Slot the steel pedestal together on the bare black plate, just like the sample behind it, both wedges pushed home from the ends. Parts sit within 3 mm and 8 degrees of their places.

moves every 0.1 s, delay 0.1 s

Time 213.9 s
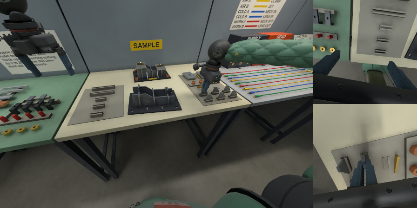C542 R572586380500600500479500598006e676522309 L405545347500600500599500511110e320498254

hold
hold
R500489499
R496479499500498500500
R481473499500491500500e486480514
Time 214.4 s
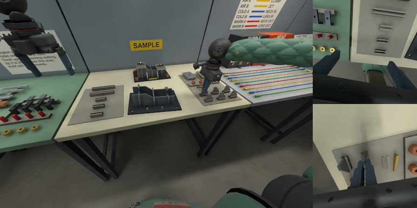C542 R572584380500600500478500598005e676521309 L405545347500600500599500511110e320498254

R465473499500483499500e476472526
R453477499500477499500e468470534
R448484499500474500500e464474537
R447488499500474501500e462478537
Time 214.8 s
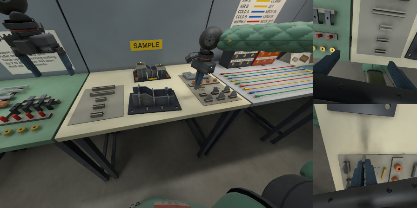C541 R559575380501600500458501591005e668512317 L405545347500600500599500511110e320498254

R447487499500474501500e461480536
R448487499500474501500e459482535
R447488498500474501500e457484535
R446488499501474500500e456485534
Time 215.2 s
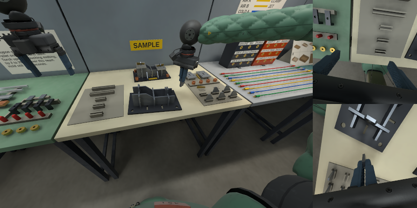C542 R534570380500600499423501564005e653502331 L405545347500600500599500511110e321498253

R447487499501474500500e454488533
R448488499500474501500e455492530
R448487499500473501500e454493529
R449489499500474500500e452495528
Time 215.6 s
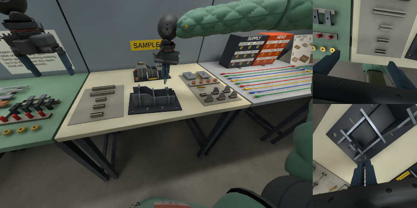C542 R512565380500600500405500530005e635496344 L405545347500600500599500511110e321498253

R450491499500475500500e454497526
R453503499500476501500e455505526
R463515499500481501500e464511523
R480522499500489501500e477514517
